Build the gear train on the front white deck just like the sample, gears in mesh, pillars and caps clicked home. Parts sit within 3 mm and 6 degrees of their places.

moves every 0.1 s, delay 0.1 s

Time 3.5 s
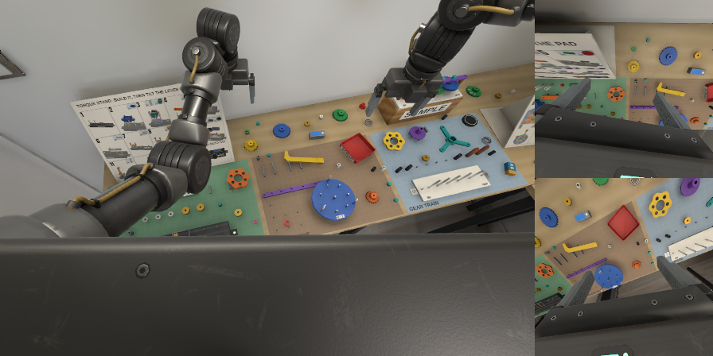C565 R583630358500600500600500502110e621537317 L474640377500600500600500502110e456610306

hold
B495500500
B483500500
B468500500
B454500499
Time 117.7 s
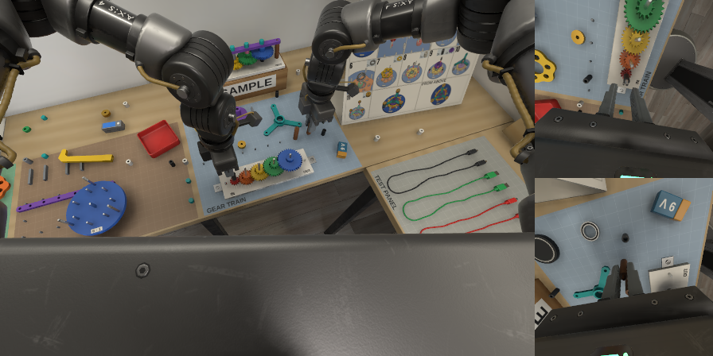C565 R532646360499600500532500405013e578543334 L472633319500600501534501406024e416534330

R497453492 L425499508500479500500e421498475
R495452480 L425500508500475500500e424499469
R494459465 L426500507500473500500e426500462
R493473452 L427499507500472500500e431500457
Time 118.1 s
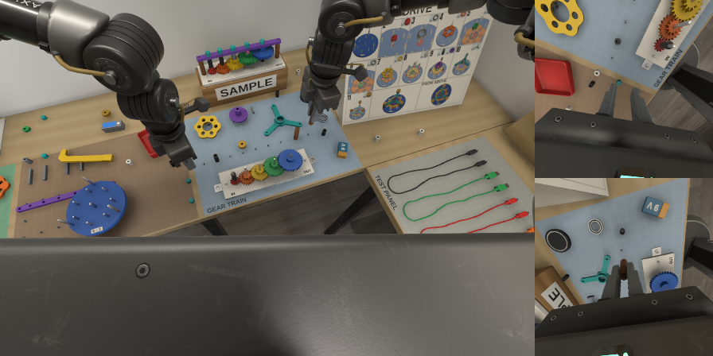C565 R532629355500600500532500405013e582530332 L445632321500600501558500419024e388534318

R491489445500500499500 L427500507500472500500
R491509453 L426500508500472501500
R494531469 L426501508500472501500
R497544485 L425501509500472501500
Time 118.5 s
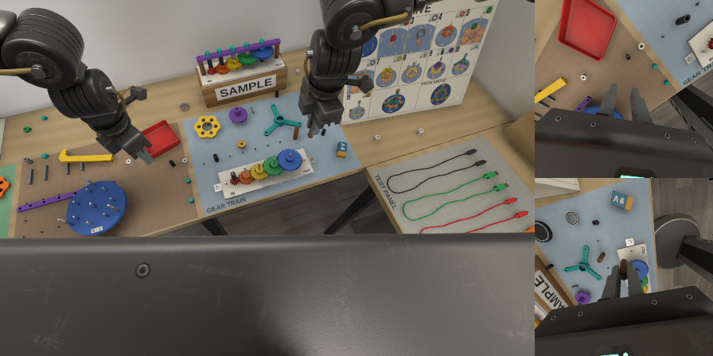C565 R528627337500600501532501405013e581531333 L417632324500600501584500445024e366535300

R499544495 L427500509500472500500e463503452
R500534499 L428499509500472500500e471502457
R501522500 L427499508500472501500e477504463
R500512499 L427500507500473501500e483506470
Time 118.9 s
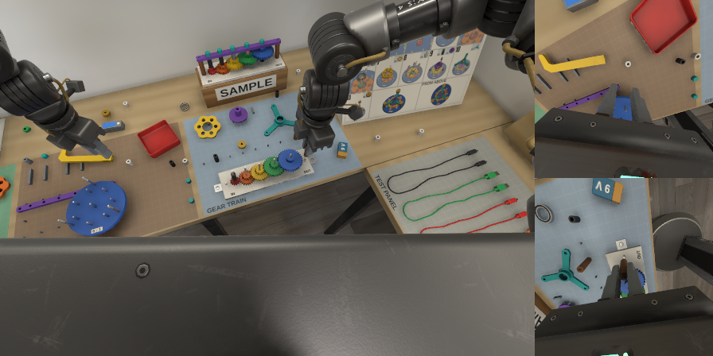C565 R528642335501600500532500405013e579541334 L390631327501600500598499479024e353537282

R500506500 L426500507500473501500e486506474
L426501508500472501500e491505482
R500502500 L426500509500472501500e494504488
L427500509500472501500e499503498
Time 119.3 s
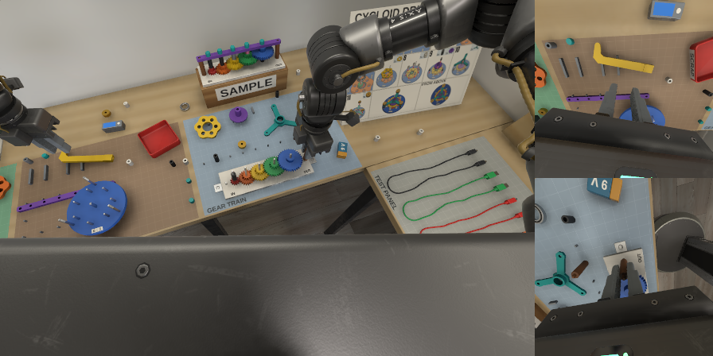C565 R528644335500600500532500405013e579543334 L362632329500600500599500515024e349539275

L427500509500472501500e501504504
L432508509500475501500e506508515
L441519508501480501500e509516520
L456531506500487501500e512524524
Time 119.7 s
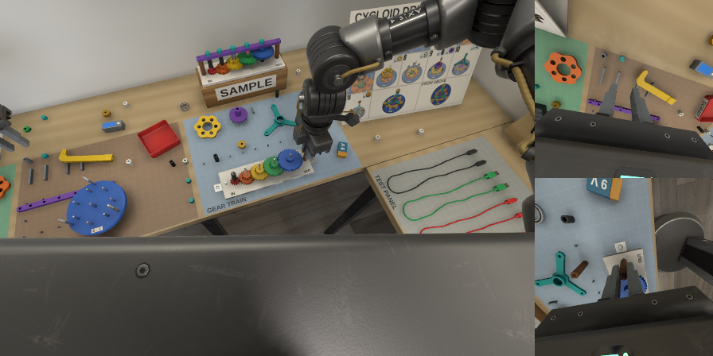C565 R528645335500600500532500405013e579543334 L338633332501600500589499545024e350541277

L474536504500493501500
L489533503
L498523502
L500513501
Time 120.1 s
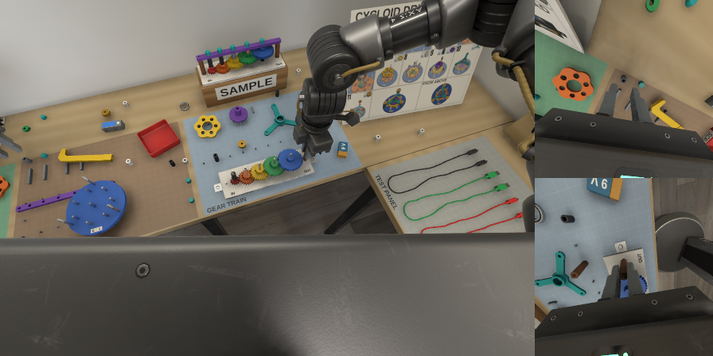C565 R528644335500600500532500405013e579542334 L325644333500600500583500555024e354549284

L501506501
L501503500
hold
L500501500
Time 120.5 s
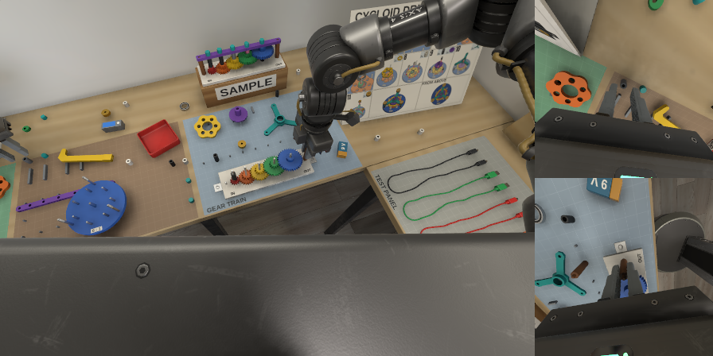C565 R528644335500600500532500405013e579543334 L325648333500600500583500555024e354551285

hold
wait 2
R500501500
R500502500
R500503500
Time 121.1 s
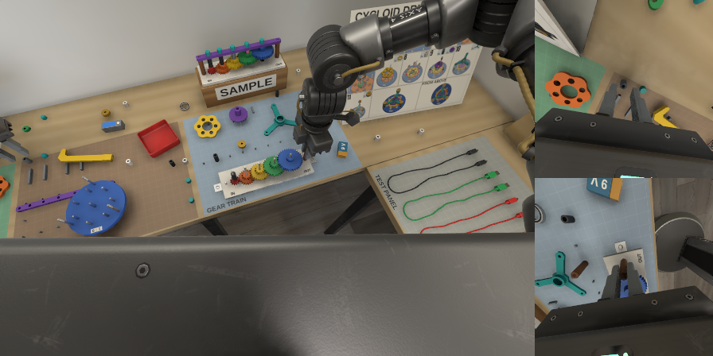C565 R528644335500600500532500405013e579543334 L325648333500600500583500555024e355551285

R501504500
R501504500
R501504500
R500505500
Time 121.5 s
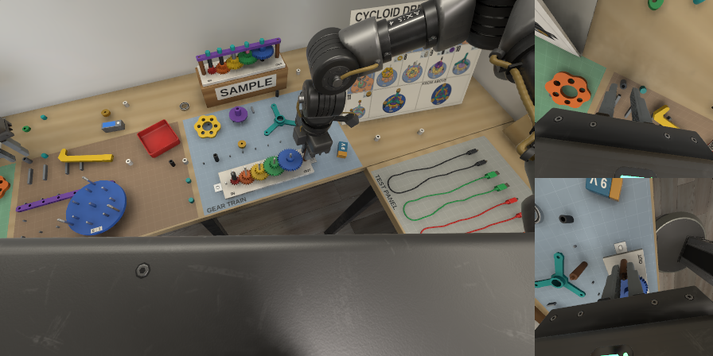C565 R528646335500600500532500405013e579544334 L325648333500600500583500555024e355551285

R500506500
R500507500
R500507500
R500508500
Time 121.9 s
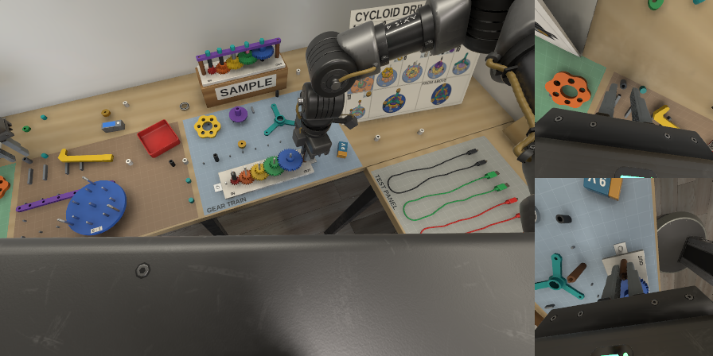C565 R528647335500600500532500405013e579545334 L325648333500600500583500555024e355551285

R501510500 L500502501
L500508501
R501508500 L499515501
R501505500 L499517501
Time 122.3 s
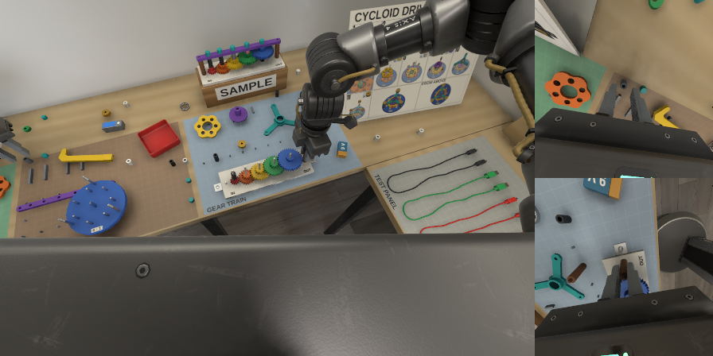C565 R528648336500600501532501405013e579546335 L325650334500600500583500555024e355553287

R501502500 L500514501
R500499500 L501509501
R500496500 L500505500
L500502500
